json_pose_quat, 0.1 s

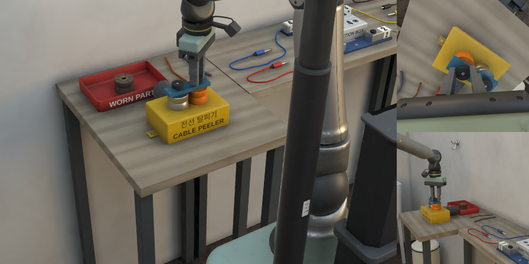R 460 22 124, 0 0 -100, -61 79 0, 25. Camera -680 709 911, 70 -42 -58, -51 -86 1
{"arm": {"position": [0.460, 0.022, 0.124], "rotation": [0.000, -0.324, 0.946, -0.001], "gripper": 0.025}}

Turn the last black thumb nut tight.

{"arm": {"rotation": [0.000, -0.104, 0.995, -0.001], "gripper": 0.000}}
